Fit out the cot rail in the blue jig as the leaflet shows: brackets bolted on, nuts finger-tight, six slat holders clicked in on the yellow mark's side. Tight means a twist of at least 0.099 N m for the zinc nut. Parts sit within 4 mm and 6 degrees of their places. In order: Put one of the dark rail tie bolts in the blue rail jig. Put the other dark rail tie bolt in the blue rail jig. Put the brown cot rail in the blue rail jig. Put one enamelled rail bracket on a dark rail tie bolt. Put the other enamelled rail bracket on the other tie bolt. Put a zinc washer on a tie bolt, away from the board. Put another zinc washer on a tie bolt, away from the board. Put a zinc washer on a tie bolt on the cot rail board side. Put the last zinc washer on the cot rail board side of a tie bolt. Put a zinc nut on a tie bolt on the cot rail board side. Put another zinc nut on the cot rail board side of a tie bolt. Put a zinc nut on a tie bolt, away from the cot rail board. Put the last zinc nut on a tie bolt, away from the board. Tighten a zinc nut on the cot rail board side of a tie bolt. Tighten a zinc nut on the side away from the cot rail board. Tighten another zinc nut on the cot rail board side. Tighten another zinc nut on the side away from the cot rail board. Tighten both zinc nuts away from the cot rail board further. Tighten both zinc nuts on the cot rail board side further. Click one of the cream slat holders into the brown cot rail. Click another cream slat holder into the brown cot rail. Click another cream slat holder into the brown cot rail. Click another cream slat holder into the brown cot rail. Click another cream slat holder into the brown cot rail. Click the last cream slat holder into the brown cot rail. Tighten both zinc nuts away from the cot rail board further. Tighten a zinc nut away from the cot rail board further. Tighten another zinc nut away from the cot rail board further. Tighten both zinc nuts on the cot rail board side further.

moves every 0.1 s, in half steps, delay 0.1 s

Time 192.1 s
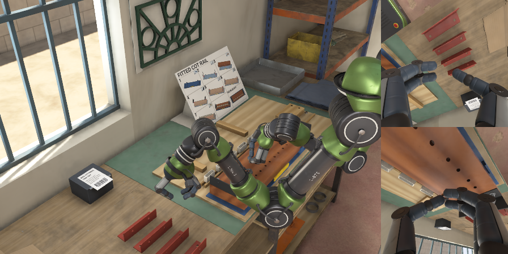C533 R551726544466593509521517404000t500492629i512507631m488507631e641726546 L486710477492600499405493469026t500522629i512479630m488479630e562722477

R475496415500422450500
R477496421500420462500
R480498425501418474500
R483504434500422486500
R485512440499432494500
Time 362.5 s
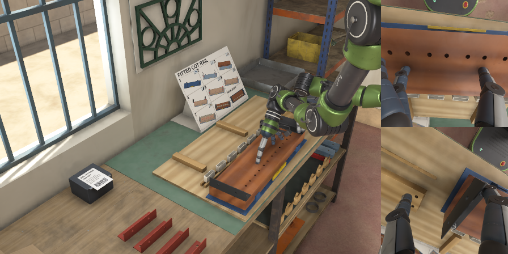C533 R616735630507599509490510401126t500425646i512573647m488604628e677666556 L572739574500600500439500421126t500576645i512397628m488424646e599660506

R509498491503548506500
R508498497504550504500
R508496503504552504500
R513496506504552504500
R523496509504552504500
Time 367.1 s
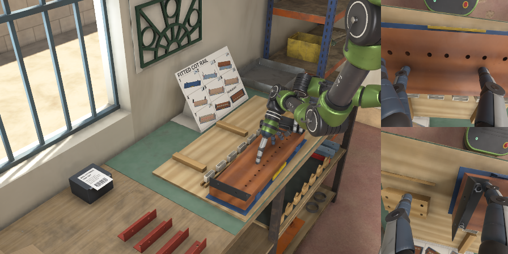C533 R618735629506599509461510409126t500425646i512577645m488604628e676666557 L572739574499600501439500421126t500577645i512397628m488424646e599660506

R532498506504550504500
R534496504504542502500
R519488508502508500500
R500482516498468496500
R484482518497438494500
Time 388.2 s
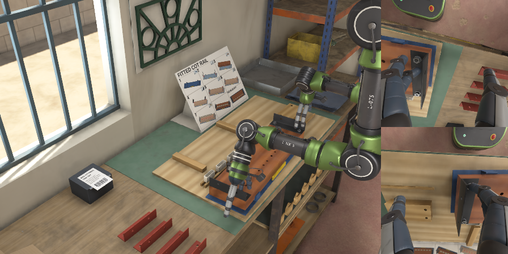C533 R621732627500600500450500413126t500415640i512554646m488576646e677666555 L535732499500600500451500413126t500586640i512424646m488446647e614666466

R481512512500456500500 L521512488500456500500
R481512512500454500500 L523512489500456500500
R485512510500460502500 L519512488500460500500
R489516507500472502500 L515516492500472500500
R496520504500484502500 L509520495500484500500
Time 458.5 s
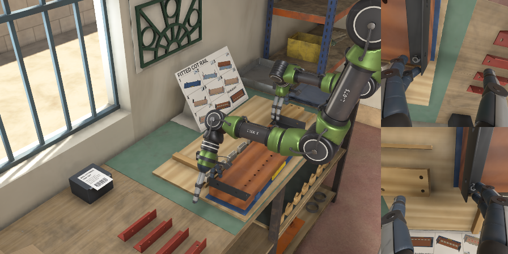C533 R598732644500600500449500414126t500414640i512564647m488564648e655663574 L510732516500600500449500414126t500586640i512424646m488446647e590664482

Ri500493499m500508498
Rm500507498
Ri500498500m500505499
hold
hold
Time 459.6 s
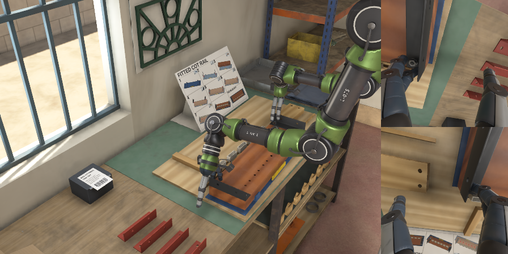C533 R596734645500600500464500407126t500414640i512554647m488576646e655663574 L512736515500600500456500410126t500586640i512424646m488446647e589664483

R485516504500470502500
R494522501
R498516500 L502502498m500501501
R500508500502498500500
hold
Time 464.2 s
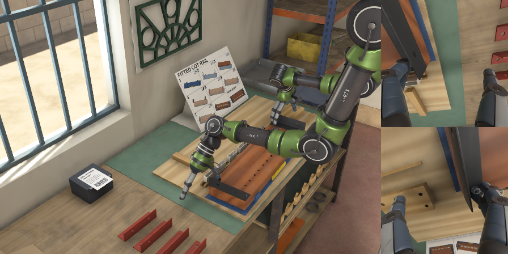C533 R602737640498600500420498440126t500414640i512574646m488562647e654663575 L505738521501600500416501446126t500586640i512444644m488424644e590664482

R519496474498550496500i500501500 L492492519500538502500i500504501m500501502
R512496485498526496500i500501500 L497492512500520502500i500506503m500505504
Li500508505
Li500509506m500505503
Rm500495502 Li500510505
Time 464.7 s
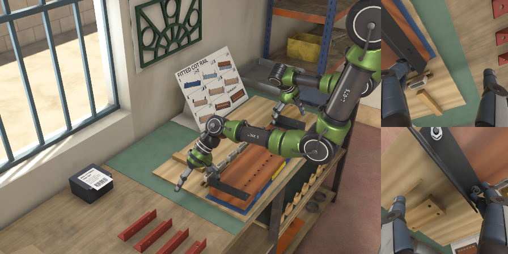C533 R605737636499600500406499466126t500414640i512574646m488557648e654663575 L503737524500600499406500466126t500586640i512444646m488425646e590665482

R502500496500500500500 Li500512505
Rm500497501 Li500514502
Li500513499
R502500498 L498500496i500505498
R500492500500494498500 L499492494500496502500i500498497
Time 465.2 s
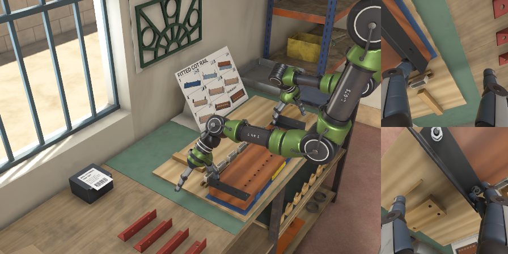C533 R605736636499600500406499466126t500414640i512574646m488556649e654663575 L504736524500600500406500465126t500586640i512447649m488427647e590664482

R497484506500484498500 L501484488500486502500i500496496
R492476515500466498500m500496501 L508476481500468500500i500496495
R487474525500448500500m500496502 L515476472500448500500i500499496
R481480530500432502500m500496502 L522480466500432500500i500504498
R476488534502424502500m500496502 L528486465500424500500i500505502
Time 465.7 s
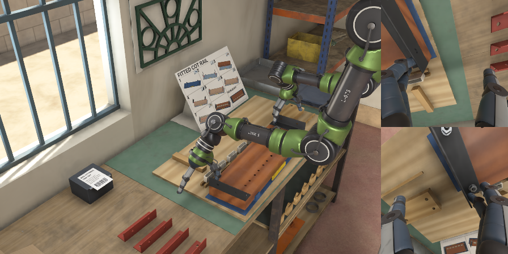C533 R603733638500600499415499447126t500414640i512574646m488553650e654663575 L505733521500600500415500447126t500586640i512443643m488427647e591665482

R474494531502424500500m500496502 L530492469500424500500i500504503
R473496525502432500500m500497501 L529496475498432500500i500503504
R480498514502454500500 L520498484498454500500
R491498507 L511500491i500501501m500499499
hold
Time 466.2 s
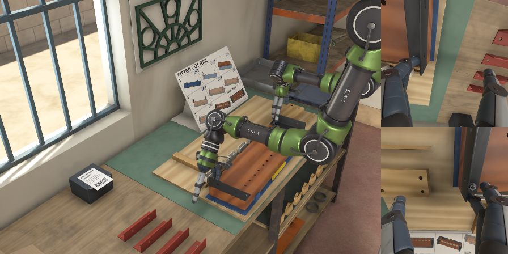C533 R598732644500600499449500414126t500414640i512574646m488549652e655663574 L510732516499600500449500414126t500586640i512448647m488427647e590665482

hold
L502498498
hold
Li500492501m500507501
hold
Li500492501m500507501
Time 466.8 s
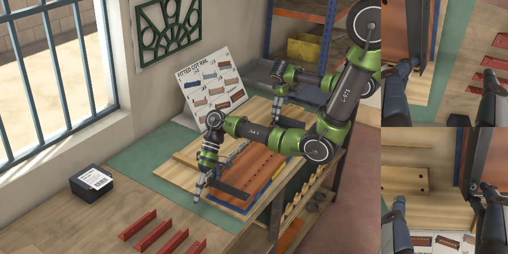C533 R598732644500600500450500413126t500414640i512574646m488549652e655663574 L510732515500600499450499414126t500586640i512444647m488429647e590664482

Li500492500m500507500
Li500492500m500507500
Li500492499m500507499
Li500492499m500508499
Li500492498
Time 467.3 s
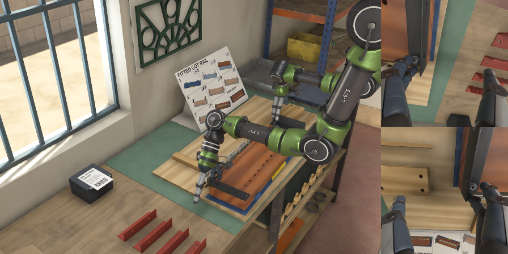C533 R598732644500600500450500414126t500414640i512574646m488549652e655663574 L510732515500600499450499414126t500586640i512432647m488441647e590664482

Li500493499
Li500496499
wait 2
Ri500495500m500505501
Ri500494501m500507501
Ri500494501m500509500
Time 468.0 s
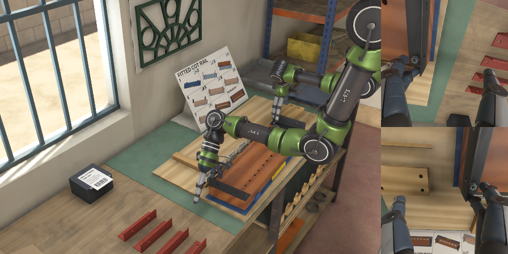C533 R598732644500600500450500414126t500414640i512572647m488552653e655663574 L510732515500600499450499414126t500586640i512424646m488445647e590664482

Ri500492500m500518495
Ri500493500m500520494
Ri500493500m500516494
Ri500492499m500509496
Ri500492499
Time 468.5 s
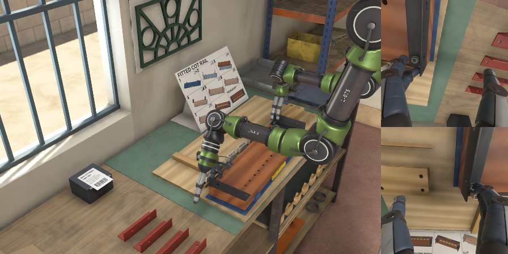C533 R598732644500600500450500414126t500414640i512561647m488574648e655663574 L510732515500600499450499414126t500586640i512424646m488445647e590664482

hold
hold
hold
R496510500500490500500 L508504497500488500500
R492520501500484500500 L513510495500476500500
R492528501500484500500 L519514492502468500500
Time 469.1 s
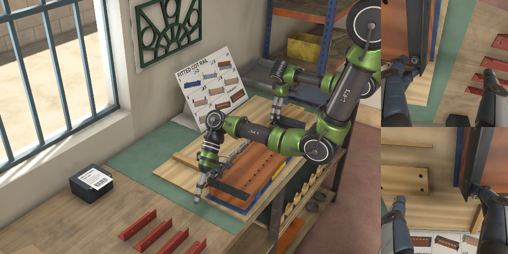C533 R598733644500600500452500412126t500414640i512554646m488576646e655663574 L511732515500600499453499412126t500586640i512424646m488445647e590664482

R496528502500488500500 L519518492502466500500
R500520500 L515522494500474498500
L511524495500484498500
Ri500501501 L504518496
Ri500502502
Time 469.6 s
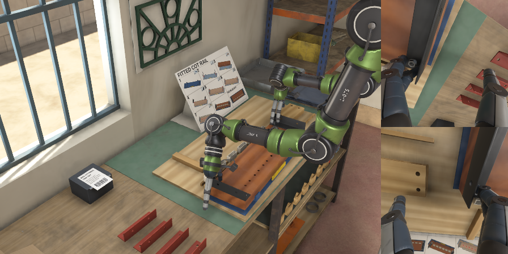C533 R597737645500600499458499409126t500414640i512554646m488576646e654663575 L514737514500600500470500405126t500586640i512424646m488445647e589664483

Ri500503502 Lm500501500
Lm500502501
Ri500504501 Lm500503501
Ri500504500
Ri500505498 Li500506501m500495502
Ri500505497 Li500507501m500496502
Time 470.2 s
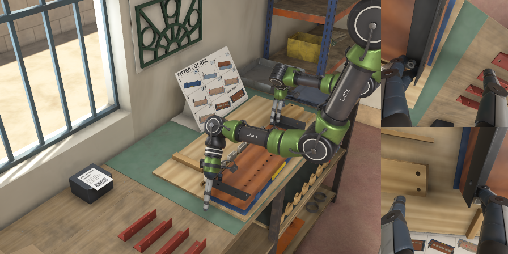C533 R597737645500600499458499409126t500414640i512554648m488576646e654663575 L514737514500600501470501405126t500586640i512424646m488445646e589664483

Ri500505496 Li500508501m500497502
Li500509501m500494501
Li500512502m500490500
Ri500503501 Li500515503m500486498
Ri500501503 L502506500i500519503m500481495
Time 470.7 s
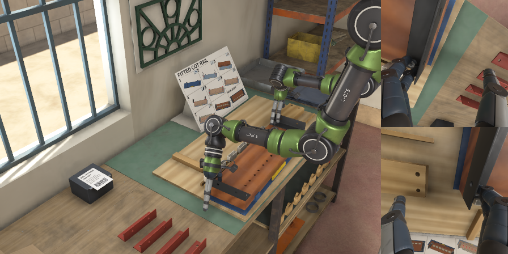C533 R597738645500600499458499409126t500414640i512556644m488576646e654663575 L514737514500600502470502405126t500586640i512432646m488444649e589664483

Ri500495504m500500499 Li500521503m500475492
Ri500492505 Li500523503m500475492
Ri500492505 Li500525502m500475491
R500504500502502500500i500491503m500501500 Li500524501m500475491
Ri500492501 Lm500475491
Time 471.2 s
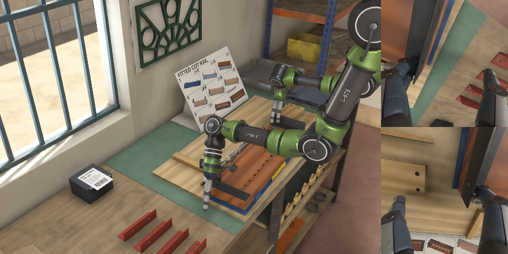C533 R597737644500600499459499409126t500414640i512554649m488576645e654663575 L513737514500600502471502404126t500586640i512448648m488436648e589664483

Ri500494498 L506506501496500502500i500510498m500486494
Ri500500497 Li500504497m500502502
Ri500503496 Li500497496m500510505
Ri500510499m500494501 Li500490497m500512506
Ri500499503m500492501 Li500485498
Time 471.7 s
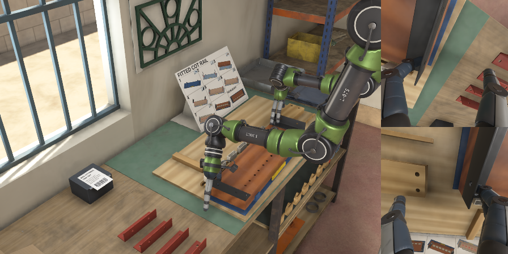C533 R597737644500600498458498409126t500414640i512556646m488577645e654663575 L514737514500600501471501404126t500586640i512454645m488422643e589664483

Ri500490505m500492501 Li500485500
Ri500490505m500491501 Li500492501
Ri500490505m500488502 Li500500504m500503502
Rm500486502 Li500507505m500505503
Ri500496503m500485502 Li500510505m500507503
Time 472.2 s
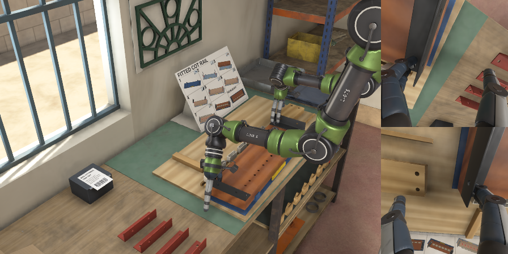C533 R597736644499600498458498409126t500414640i512553651m488565647e654663575 L514737514500600500471501404126t500586640i512442646m488427646e589664483

Ri500505501m500485501 Li500515504m500508503
Ri500514497m500485500 Li500519502m500508502
Ri500524493m500488499 Li500519500m500506501
Ri500526491 L498506496i500513499m500503499
Ri500526491m500487499 Li500507498m500499497
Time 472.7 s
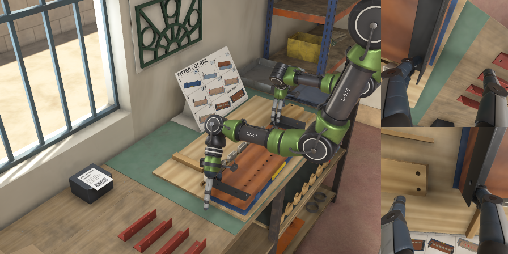C533 R597736645499600498458498409124t500414640i512559651m488553647e654663575 L514737515501600502470502404126t500586640i512450649m488433648e589664483

Ri500525488m500497499 Li500502497m500494496
Ri500513494m500501500 Li500497496m500489496
Ri500498502m500506501 Li500494497m500489497
R508502497502512498500i500489506m500510501 L496502502498514502500i500490498m500496500
R517504490502532498500i500487507m500510501 L483500508500538500500i500489501m500503502
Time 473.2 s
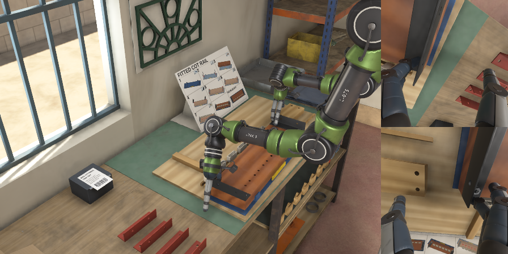C533 R596737644499600499458499409126t500414640i512585642m488549646e654663575 L514738514500600501471501404126t500586640i512449644m488423644e589664483

R526504483502550498500i500491504m500511500 L472500515500558500500i500496502m500506503
R529504477500560498500m500510500 L468498518500570500500i500503504
R529504473500564498500m500508500 L467500524500574502500i500507505m500503502
R527504471500564498500m500503500 L469500529500576502500i500510505m500504502
R526504469500564498500m500498500 L472502531500576504500i500514504m500506502
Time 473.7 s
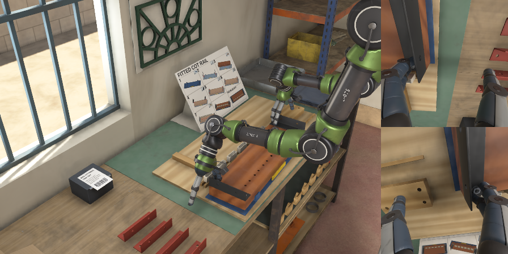C533 R601737641499600500428499431126t500414640i512574647m488558647e654663575 L508737518502600500432501426126t500586640i512444647m488427646e589664483

R522504466500564496500m500493499 L474504533500574504500i500517502m500507502
R518500470498554496500i500499501m500490499 L479504530500562504500i500515500
R513498477498538496500i500498501m500487499 L488502521500542504500i500509499m500504501
R508496487498520498500m500485499 L493500509502524504500i500504498m500501501
Ri500498501m500486500 L496498502i500500497m500499500
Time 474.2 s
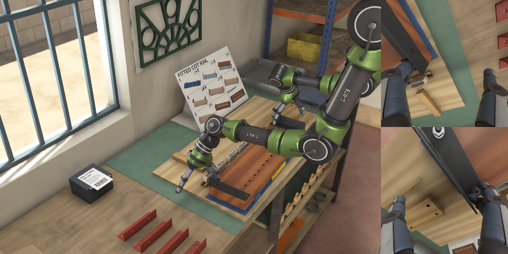C533 R605737636499600500407499463126t500414640i512573648m488553645e654663575 L504737524502600500407502463126t500586640i512448648m488431648e589664483

Rm500487502 L498498498i500498496m500496499
Rm500490503 L500496498500500504500i500500496m500495498
Ri500501499m500493504 Li500503498m500495498
Ri500502499m500496504 Li500507500m500497498
R506498501m500500502 L502498498i500510504m500501500
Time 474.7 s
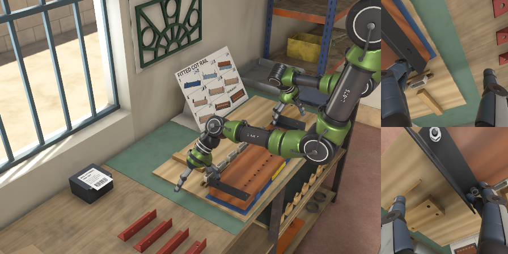C533 R604737635499600500406499465126t500414640i512572648m488549648e654663575 L503737524500600500406500466126t500586640i512444644m488426646e590665482

R504494502500496498500m500502500 L503492494500494500500i500510506m500503501
R501486508500488498500m500503497 L503484490500486500500
R494478517500468498500m500508495 L508478481500468500500i500510505
R487474525502448500500m500509494 L515476472500448500500i500511503
R481480530502432500500m500508494 L522480464500432500500i500510500
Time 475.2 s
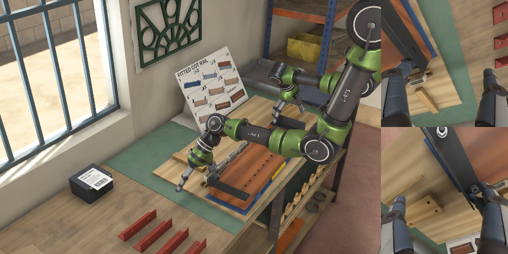C533 R604734638500600499411500455126t500414640i512573647m488556646e654663575 L504734523500600500411500455126t500586640i512448650m488428646e591665482

R477486530502424500500m500498500 L526486463500424500500i500503497
R473492527500424500500m500494502 L528492465500424500500i500493495
R473496523500432500500m500493504 L527494471500432498500i500491494
R480498516502454502500i500501499 L520496482498454498500i500491494
Rm500497501 L511498491498476498500i500499499
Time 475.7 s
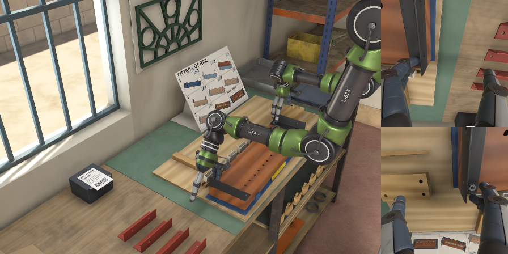C533 R599732643500600499445500416126t500414640i512573647m488555646e655663574 L510732516500600501444501417126t500586640i512444645m488428646e591665482

Rm500498501 Li500503502
L502500498500498500500i500505503
R502500498500500500500
Li500503501
hold
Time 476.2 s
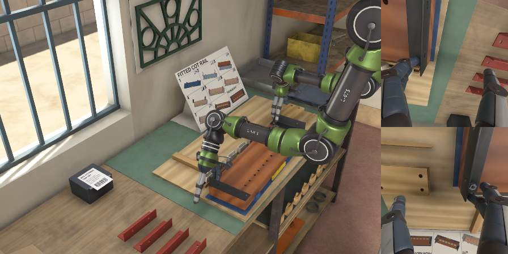C533 R598732644500600500450500413126t500414640i512574647m488553647e655663574 L510732515500600500450500413126t500586640i512447646m488428646e590664482

R502498498 Li500496502m500508501
Li500494502
Li500493501m500508501
Li500492500m500508500
Li500491500m500508500
Li500492499m500508499
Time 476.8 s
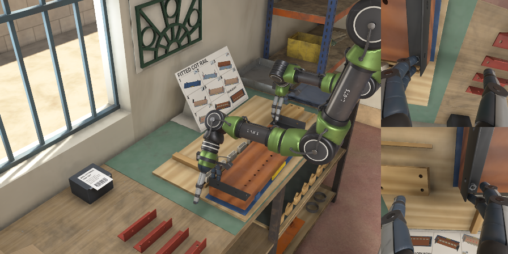C533 R598732644500600500450500413126t500414640i512574647m488553647e655663574 L510732516500600500450500414126t500586640i512440648m488437647e590664482

Li500492499m500505499
Li500492498
Li500492499m500501500
hold
hold
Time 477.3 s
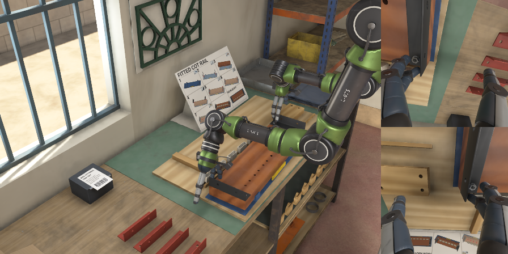C533 R598732644500600500450500413126t500414640i512574647m488553647e655663574 L510732516500600500450500414126t500586640i512426646m488445647e590664482

hold
Ri500495500m500506501
Rm500508501
Ri500494500m500508501
Ri500492500m500508500
Ri500491500m500508499
